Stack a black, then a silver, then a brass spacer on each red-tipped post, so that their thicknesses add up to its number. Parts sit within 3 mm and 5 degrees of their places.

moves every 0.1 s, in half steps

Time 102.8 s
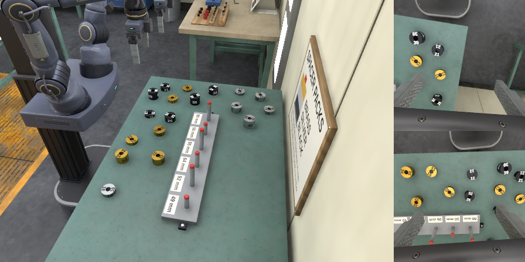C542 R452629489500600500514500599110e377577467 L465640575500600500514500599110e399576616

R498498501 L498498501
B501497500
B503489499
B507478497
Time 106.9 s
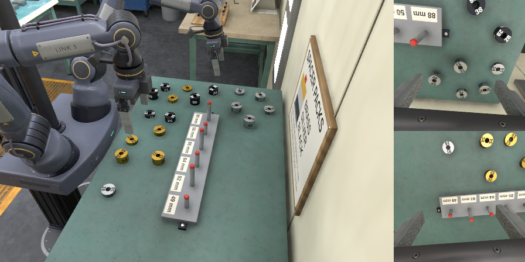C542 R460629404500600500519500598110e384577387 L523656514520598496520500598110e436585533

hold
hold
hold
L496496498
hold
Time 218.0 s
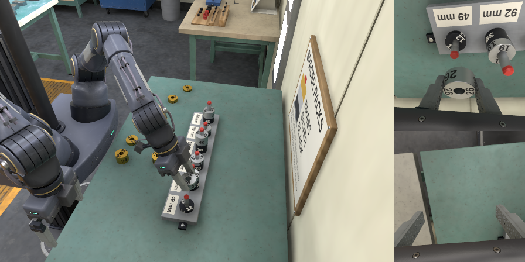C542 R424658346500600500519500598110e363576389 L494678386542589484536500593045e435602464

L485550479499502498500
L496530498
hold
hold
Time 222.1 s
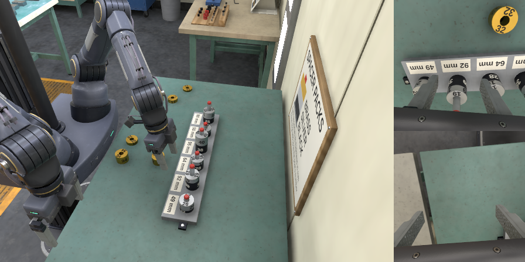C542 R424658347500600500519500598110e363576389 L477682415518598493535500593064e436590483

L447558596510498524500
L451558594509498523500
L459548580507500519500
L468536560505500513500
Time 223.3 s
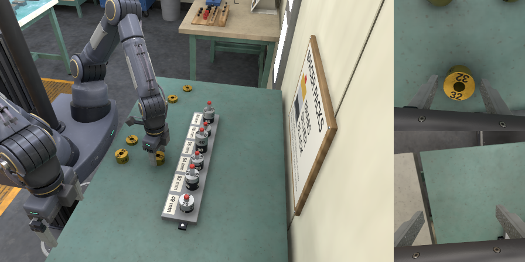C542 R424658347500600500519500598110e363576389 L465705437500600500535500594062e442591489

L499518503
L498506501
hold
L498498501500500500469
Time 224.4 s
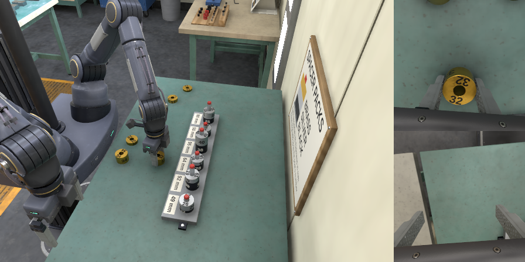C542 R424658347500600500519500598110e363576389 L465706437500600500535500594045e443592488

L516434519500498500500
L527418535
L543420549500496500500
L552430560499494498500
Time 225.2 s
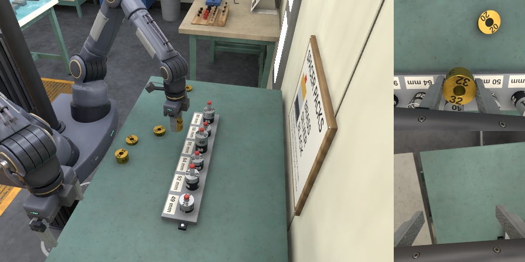C542 R424658347500600500519500598110e363576389 L484681457500600500529500596045e439584509

L567466579500492500500
L568468576500494500500
L568472576499494498500
L569474578501492497500
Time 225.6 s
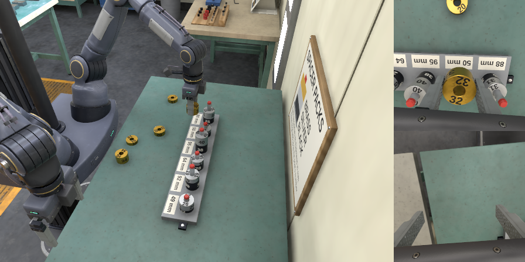C542 R424658347500600500519500598110e363576389 L498675473499600500524501597045e440585516

L567476579502492499500
L560484571500494500500
L547496556
L530508536
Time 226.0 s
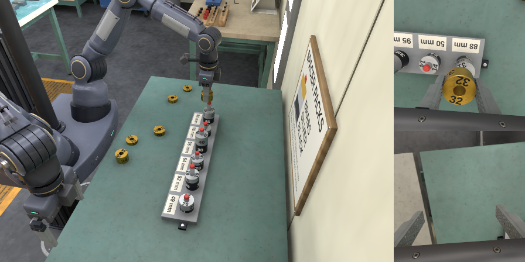C542 R424658347500600500519500598110e363576389 L511673488500600500520500598045e444588520

L514506515
hold
L497496499
hold
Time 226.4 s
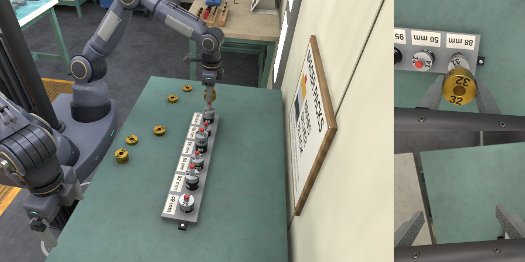C542 R424658347500600500519500598110e363576390 L513674489500600500520500598045e445589520

hold
hold
L497498499
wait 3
L497506499
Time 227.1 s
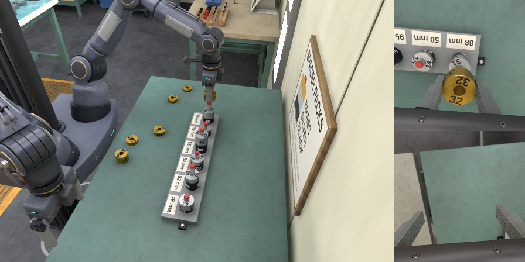C542 R424658347500600500519500598110e363576389 L513674489500600500520500598045e445589520

L497514499
L498520501e511510503
L499520503e512510505
L499522503
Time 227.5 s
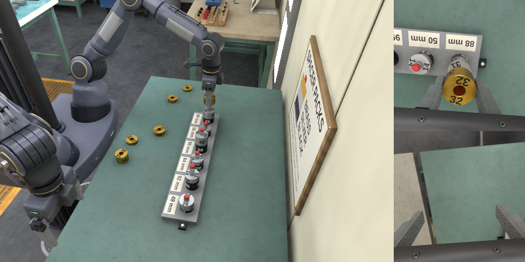C542 R424658347500600500519500598110e363576389 L513679489500600500520500598045e447591521

L497526499
L498532501
L498532501
L498526501
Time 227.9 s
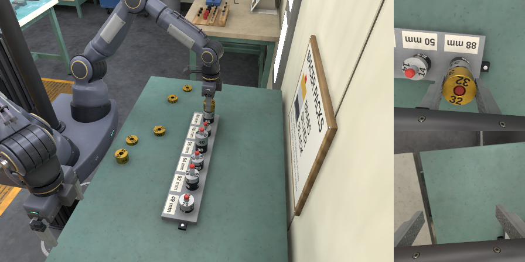C542 R424658347500600500519500598110e363576389 L513685489500600500520500598045e449593520

L498514501500498500519
L498506501
L498500501500500500500
hold
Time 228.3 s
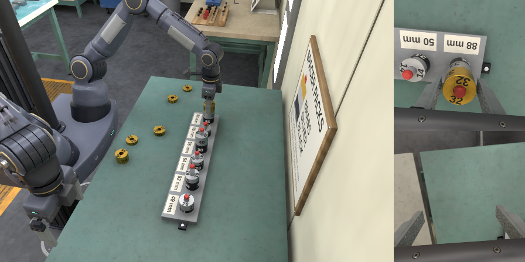C542 R424658347500600500519500598110e363576389 L513688489500600500520500598060e450593520

hold
hold
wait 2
L498480501
L496460500
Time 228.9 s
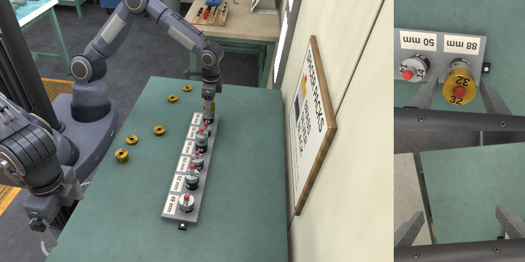C542 R424658347500600500519500598110e363576389 L513687489499600500520500598064e450593520

L489442497
L478438494
L454454485500502500500
L429478477500504500500
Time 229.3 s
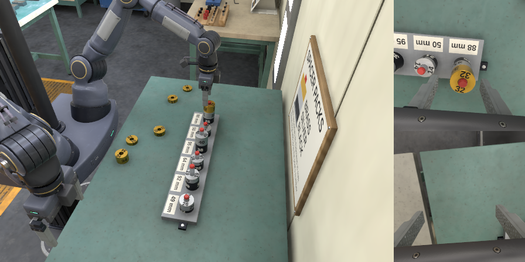C542 R424658347500600500519500598110e363576389 L508676487500600500520500598064e443588521

L411502471500506500500
L405518468500506500500
L405528468500506500500
L402532467500506500500
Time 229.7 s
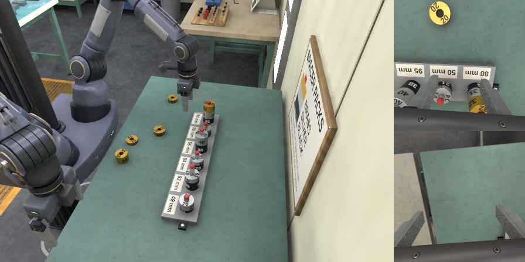C542 R424658347500600500519500598110e363576389 L489679481500600500524500597064e434582522

L403532469500506500500
L403532469498508501500
L403532469498508501500
L405532468500506500500
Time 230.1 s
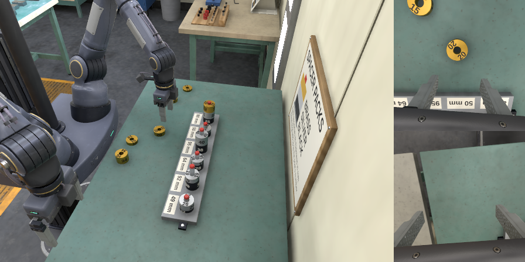C542 R424658347500600500519500598110e363576389 L469686474500600500529500596064e429579522

L405532468501506502500
L402532467501506502500
L402532467498506501500
L407530471498506501500
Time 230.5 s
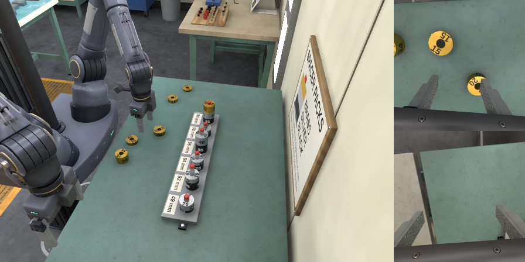C542 R424658347500600500519500598110e363576389 L449692467500600500533500594064e426578516

L421524477
L440518482500504500500
L467508491
L490502499
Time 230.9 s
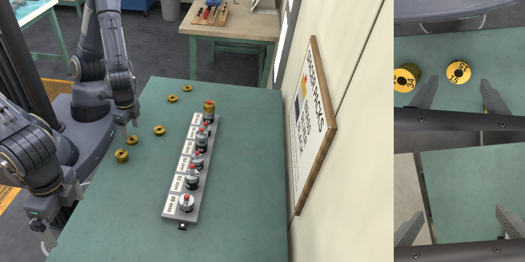C542 R424658347500600500519500598110e363576389 L437697463500600500536499593064e425577511

hold
hold
hold
hold
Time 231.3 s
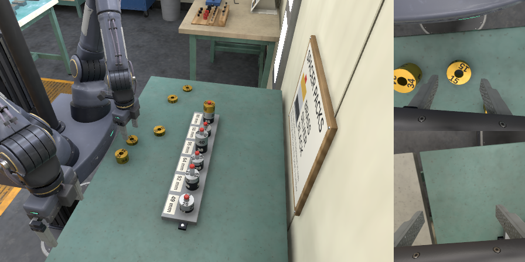C542 R424658347500600500519500598110e363576389 L437697463500600500536500593064e425577511

L497528499
L497556499500500500492
L497560499
L498542501
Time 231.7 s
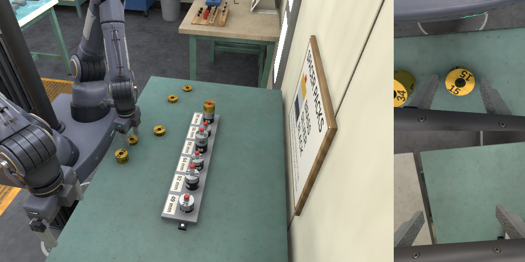C542 R424658346500600500519500598110e363576389 L437706462500600501536500593064e429580503

L498520504
L498506504
hold
L498498501500500500469
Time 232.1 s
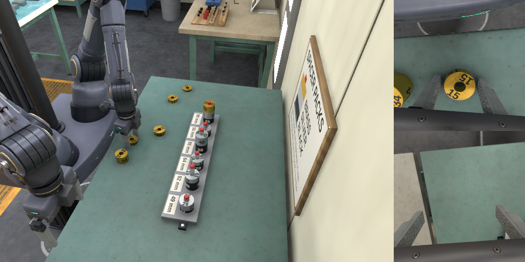C542 R424658347500600500519500598110e363576389 L437708463500600500536500593049e430581500

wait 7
L499500503
hold
hold
L502480503
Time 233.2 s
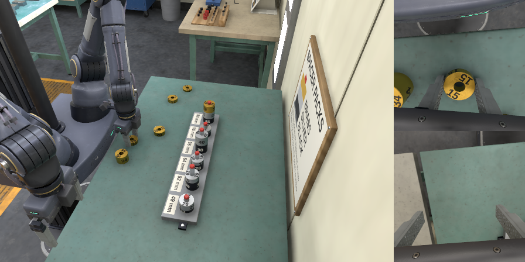C542 R424658347500600500519500598110e363576389 L437708463500600501536500593045e430581500

L509458504
L532434502497498499500
L554424505
L580432509500496500500
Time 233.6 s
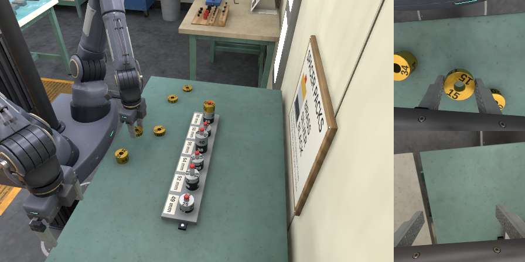C542 R424658347500600500519500598110e363576389 L445694463500600499535501594045e427578512

L597446510502494499500
L606464510502494499500
L608474511500494500500
L611482511500494500500
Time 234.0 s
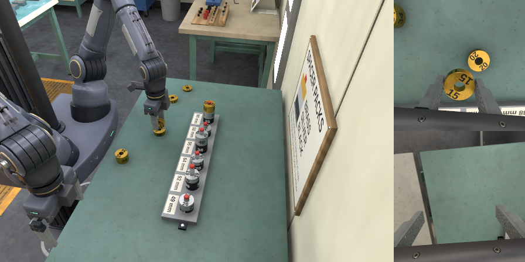C542 R424658347500600500519500598110e363576389 L467688465499600500531500595045e431580516

L611486511499494498500
L611488511499494498500
L611488511499494498500
L613488510502494499500
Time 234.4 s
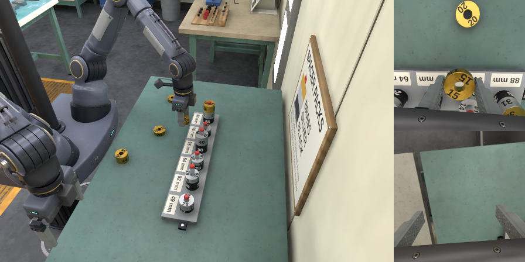C542 R424658347500600500519500598110e363576389 L491685467499600500527501596045e440585514

L608490511502494499500e556542488
L591496509
L567500507499498498500
L533500504
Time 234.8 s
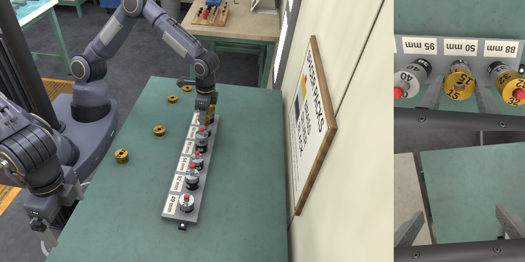C542 R424658347500600500519500598110e363576389 L507685468499600500524500597045e450593511

hold
L498498501
hold
hold
hold
